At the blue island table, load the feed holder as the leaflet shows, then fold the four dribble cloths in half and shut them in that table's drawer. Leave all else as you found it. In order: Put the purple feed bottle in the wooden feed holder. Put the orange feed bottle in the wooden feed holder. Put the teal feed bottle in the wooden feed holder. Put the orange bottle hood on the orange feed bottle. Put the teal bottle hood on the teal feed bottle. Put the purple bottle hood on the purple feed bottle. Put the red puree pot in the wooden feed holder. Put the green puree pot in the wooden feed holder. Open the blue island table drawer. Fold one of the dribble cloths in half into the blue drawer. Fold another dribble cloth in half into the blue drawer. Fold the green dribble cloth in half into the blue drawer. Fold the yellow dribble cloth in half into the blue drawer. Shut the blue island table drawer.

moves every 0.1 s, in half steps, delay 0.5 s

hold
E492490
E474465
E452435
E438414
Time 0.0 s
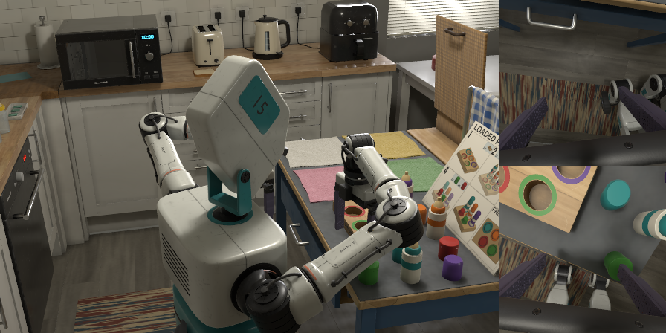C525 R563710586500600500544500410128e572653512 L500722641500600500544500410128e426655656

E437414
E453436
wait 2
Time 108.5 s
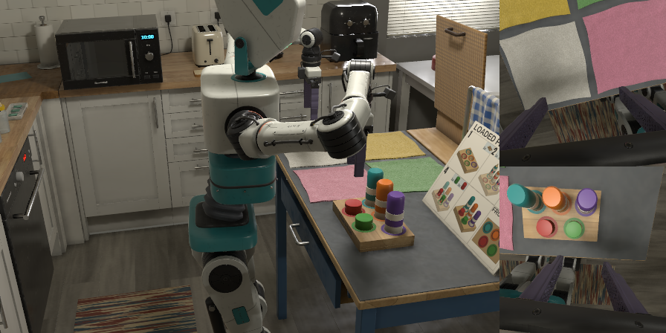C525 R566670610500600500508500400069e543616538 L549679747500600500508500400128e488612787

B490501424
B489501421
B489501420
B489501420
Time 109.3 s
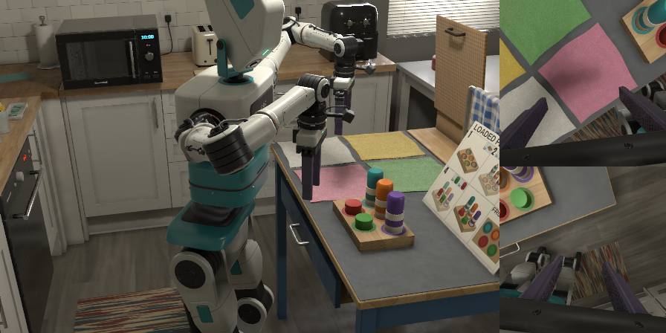C525 R530670578500600500465500406069e481616523 L574679709500600500465500406128e534611772

B490501429
B491501433
B492501438
B492500444
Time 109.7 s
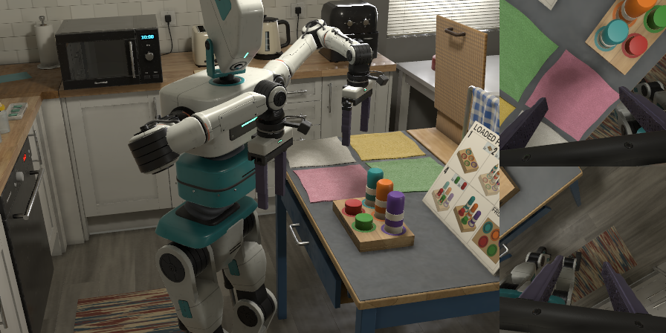C525 R508670569500600500446500416069e444616527 L579679687500600500445500416128e557611755

B493500450
B494500457
R502500500 B495500464
L502500502 B496500471
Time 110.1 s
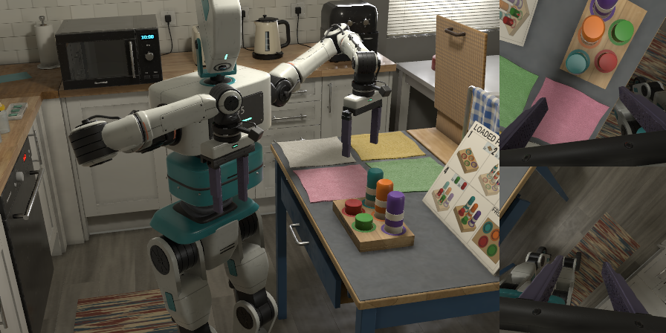C525 R481670564500600500426500433069e412616538 L579679661500600500426500433128e573611736

B497500479
B498500488
R502500500 B499500495
B492500499
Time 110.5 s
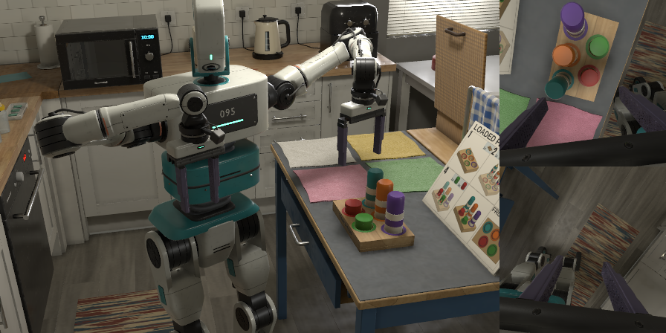C525 R463670565500600500416500445069e391616550 L575678645500600500416500445128e581611720

B479500500
B464500500
B452500500
B445500500
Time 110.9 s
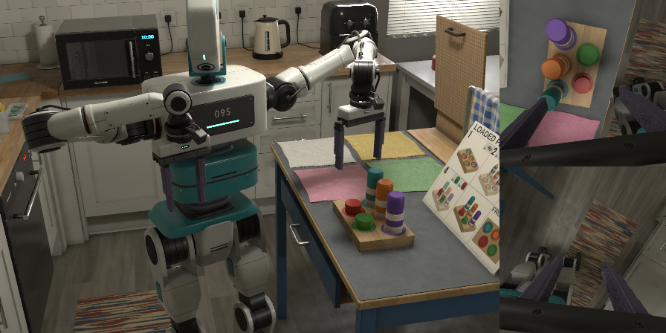C525 R456670566500600500413500451069e383616556 L573678638500600500413500451128e584611713

L500500502 B443500500
B446500500
B453500501
B463500501
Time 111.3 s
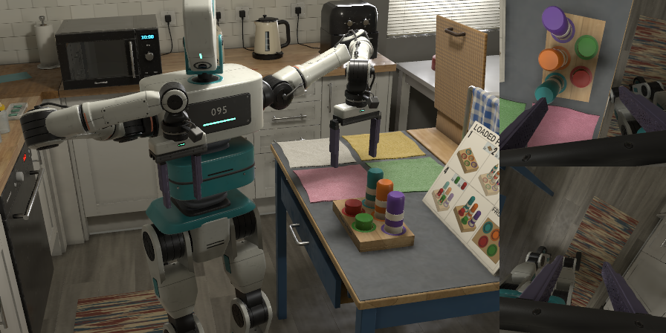C525 R452670573500600501413500451069e379616563 L569679645500600500413500451128e580611720

B476500500
hold
B500500504
B501500512
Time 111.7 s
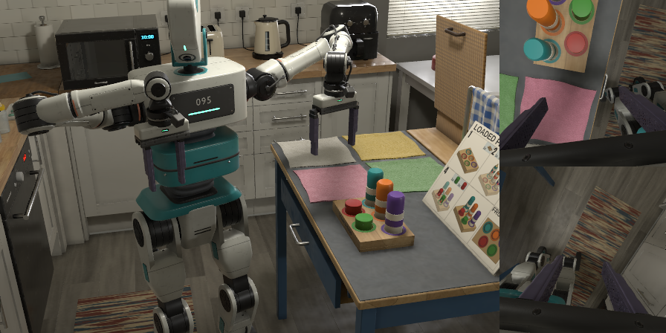C525 R442670593500600500413500451069e367616585 L559679665500600500413500451128e568612742

B499500520
R500498504 B497500528
L500500502 B496500536
B496500543
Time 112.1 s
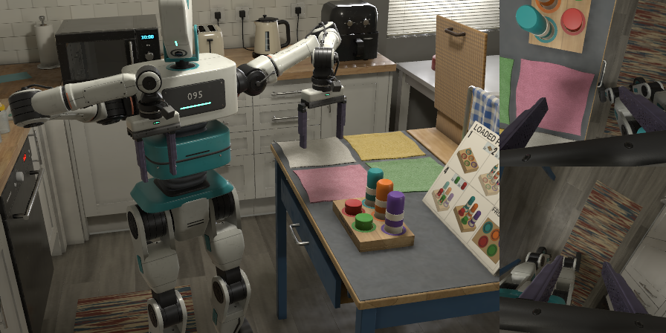C525 R434670606500600500413500451069e361616595 L551678678500600499413500451128e563612752

L500500502 B495500549
B495500556
B495500562
R502500500 B494500567
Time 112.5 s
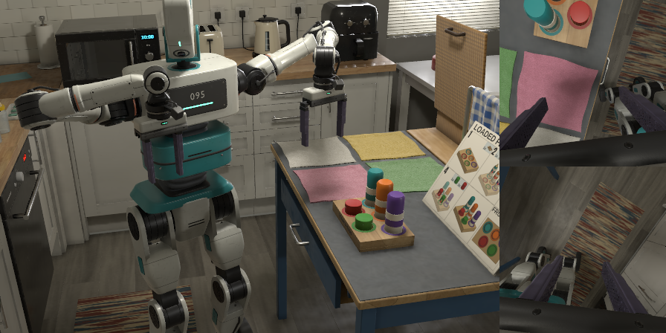C525 R439670605500600500415500447069e368616591 L553679683500600500415500447128e559612759

B494499571
L499500502 B494499574
B494500577
B493500579
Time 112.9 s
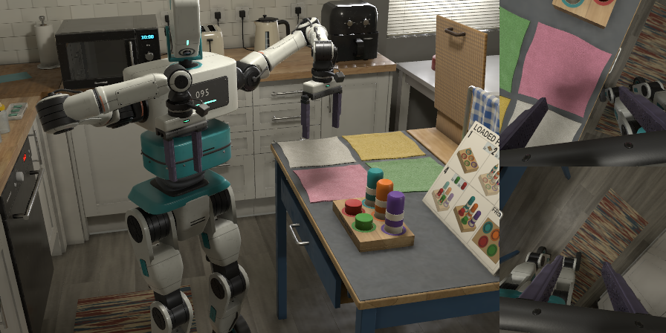C525 R454670609500600500425500434069e385616583 L553679704500600500425500434128e548612779

R502500501500498500500 B493499580
B493499581
R498500499 B494500580
B494500578
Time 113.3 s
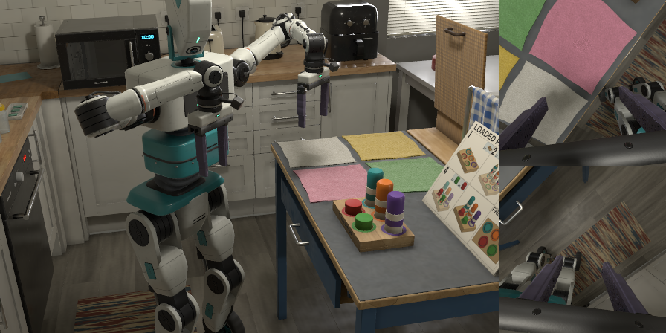C525 R473670617500600500441500419069e411616576 L549679731500600500441500419128e528613804

B494499576
B494499573
B494500569
B495500565
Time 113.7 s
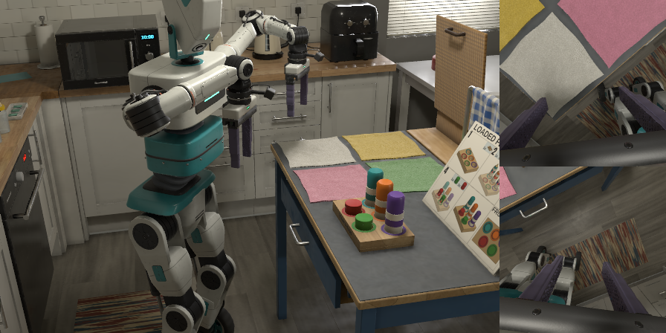C525 R491670630499600500464500407069e441616576 L536679760500600500463500407128e498613825

B495500559
B495500553
R499500498 B496500546
B497500540
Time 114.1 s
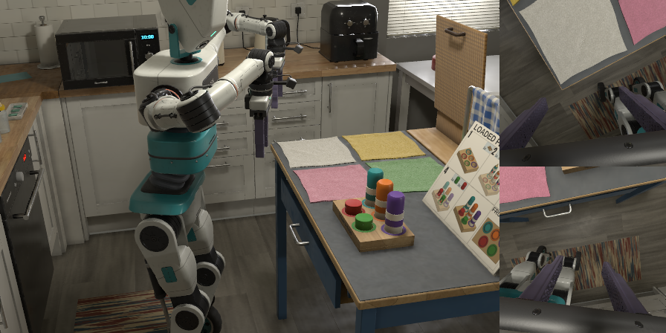C525 R504670645499600500484500401069e470616583 L521679782500600500483500401128e466613838

L502500499 B498500532
B498500524
R499500498 B498500516
R499500498502502499500 L502500499 B499500508
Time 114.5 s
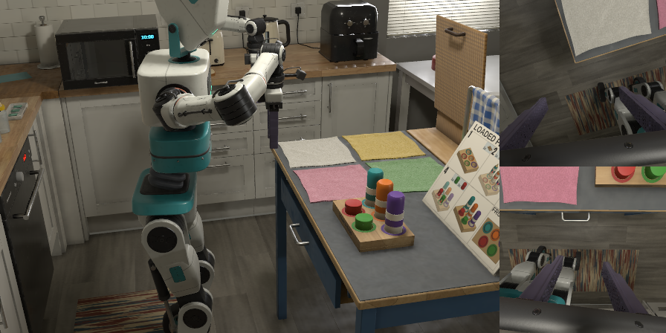C525 R513670663499600500506500400069e490616593 L501679800500600500504500400128e439613843

hold
R502500499500500500500
R500500500
L498500501
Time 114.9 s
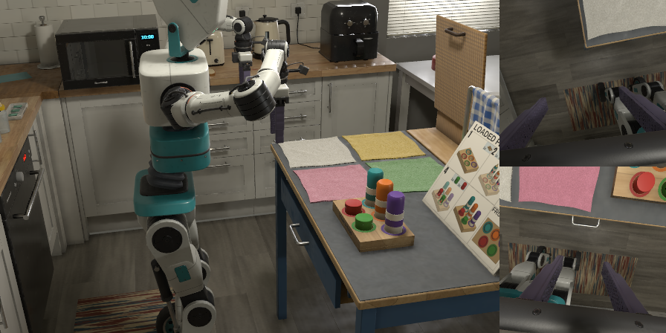C525 R516670671499600500515500401069e500616600 L491679806500600500514500401128e424612843

hold
hold
hold
E511502
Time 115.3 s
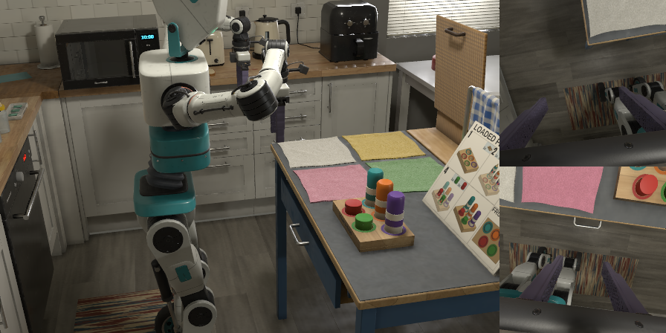C525 R516670673500600501516501401069e501616600 L488679807500600500516500401128e422612843

E535506
E563511
E580514
E577513
E553509
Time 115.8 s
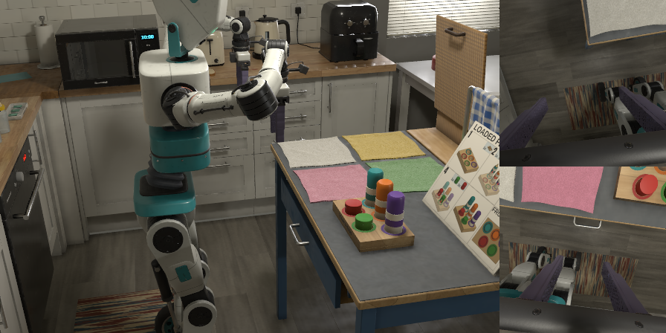C525 R516670673500600500517500401069e501616600 L488679807500600500516500401128e422612843

hold
hold
hold
hold
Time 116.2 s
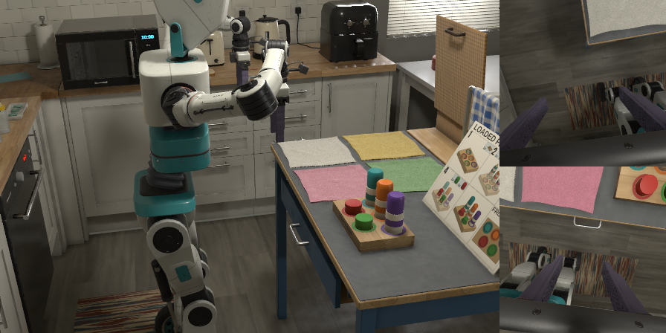C525 R516670673500600500517500401069e501616600 L488679807500600500516500401128e422612843

hold
hold
R502518498500514500494
R504536496500528500500
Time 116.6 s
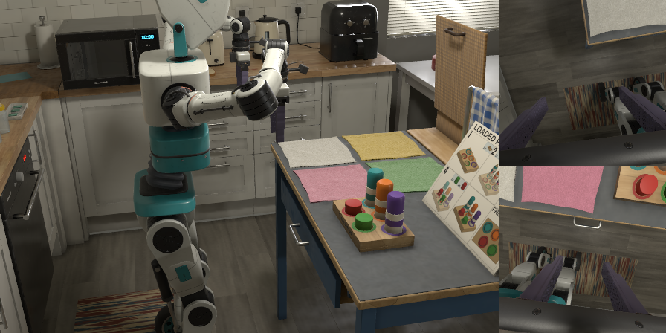C525 R516670673500600500517500401069e501616600 L488679807500600500516500401128e422612843

R506542494500532500500
R506542494500530500500
R506542494500530500500
R506540494500532500494
R506540494500532500500
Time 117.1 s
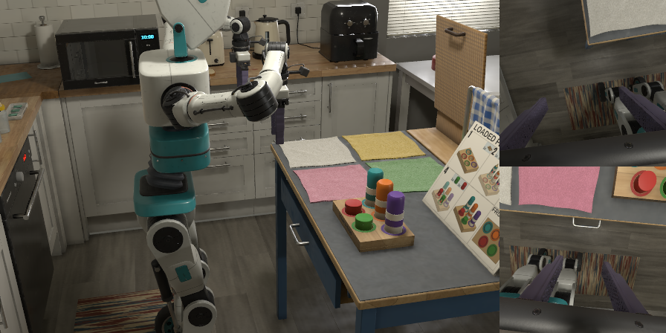C525 R517673673499600500509500400069e501616600 L488679807500600500516500401128e422612843

R506542496500532498494
R506542494500532498500e498508498
R504540494500530500494
R504540494500530500500
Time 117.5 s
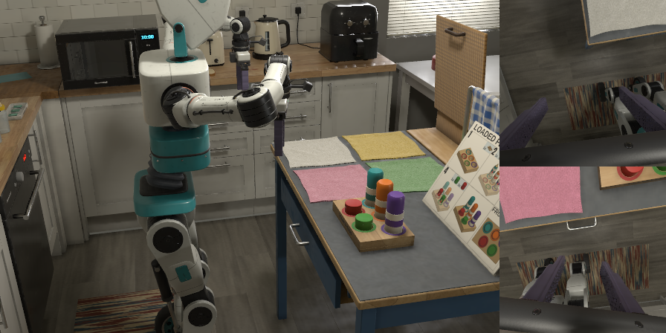C525 R518682671499600500485500401057e501620598 L488679807500600500516500401128e422612843

R506542494500532500494
R506540496500532500500
R506540496500530498494
R504544496502530496500
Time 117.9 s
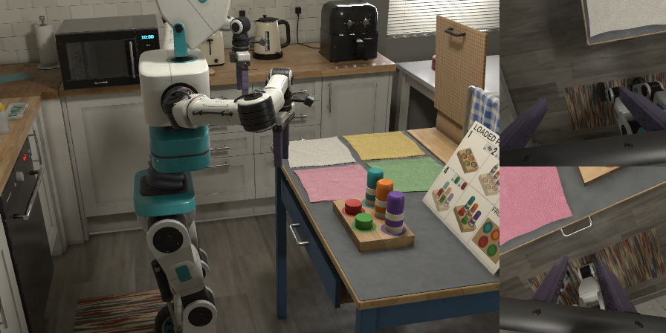C525 R519692670500600500461500408045e501623597 L488679807500600500516500401128e422612843

R502548496505532492500
R502548498505532490500
R502548498505530492500
R502548498505530492500
